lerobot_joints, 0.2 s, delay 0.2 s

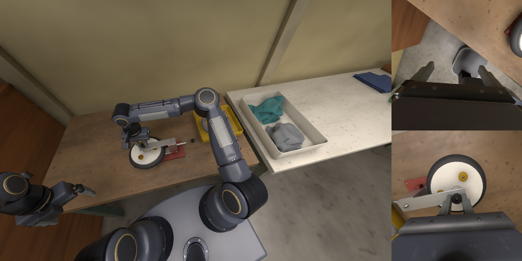R joints -5 71 62 80 -70 87 -88, 453 94 928, 0 0 -100, 26 97 0, 24. L joints 0 -15 -17 129 -27 62 16, 252 338 991, 0 0 -100, 36 -93 0, 110. Torso joints 503. Base. Camera 40 -27 1508, 55 -23 -80, -38 -92 0
{"right_j1.pos": -5.3, "right_j2.pos": 71.3, "right_j3.pos": 62.2, "right_j4.pos": 79.8, "right_j5.pos": -69.8, "right_j6.pos": 87.1, "right_j7.pos": -88.5, "right_grip.pos": 22, "left_j1.pos": -0.1, "left_j2.pos": -14.6, "left_j3.pos": -17.4, "left_j4.pos": 128.6, "left_j5.pos": -26.8, "left_j6.pos": 61.7, "left_j7.pos": 15.9, "left_grip.pos": 100, "t1.pos": 503.4, "forward.pos": 0.0, "left.pos": 0.0, "turn_left.pos": 0.0}

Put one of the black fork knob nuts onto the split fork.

{"right_j1.pos": -7.3, "right_j2.pos": 68.0, "right_j3.pos": 56.4, "right_j4.pos": 79.9, "right_j5.pos": -65.0, "right_j6.pos": 83.1, "right_j7.pos": -36.6, "right_grip.pos": 0, "left_j1.pos": -0.1, "left_j2.pos": -14.6, "left_j3.pos": -17.3, "left_j4.pos": 128.5, "left_j5.pos": -26.8, "left_j6.pos": 61.7, "left_j7.pos": 15.9, "left_grip.pos": 100, "t1.pos": 503.2, "forward.pos": 0.0, "left.pos": 0.0, "turn_left.pos": 0.0}
